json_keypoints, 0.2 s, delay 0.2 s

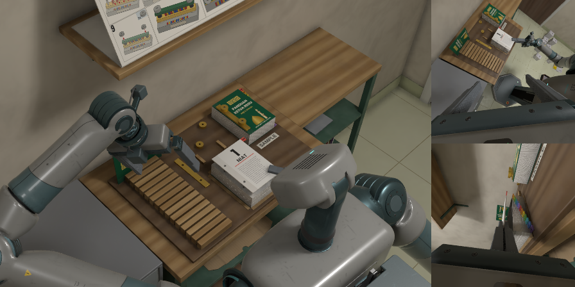R 438 -315 83, 83 55 0, 0 1 -100, 2. L 416 86 418, -4 -45 -89, -74 -59 33, 128. Base. Camera -319 631 1512, 49 -46 -74, -65 -76 5
{"right": {"points": [337.7, -381.4, 82.4, 437.6, -315.0, 94.1, 437.7, -314.9, 71.6]}, "left": {"points": [420.4, 139.3, 525.6, 361.1, 42.0, 442.6, 470.5, 129.2, 394.2]}, "base": [0.0, 0.0, 0.000]}

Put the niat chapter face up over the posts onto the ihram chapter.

{"right": {"points": [337.8, -380.6, 76.3, 437.7, -314.2, 87.2, 437.7, -314.1, 66.7]}, "left": {"points": [420.4, 139.3, 525.6, 361.1, 42.1, 442.6, 470.5, 129.3, 394.2]}}
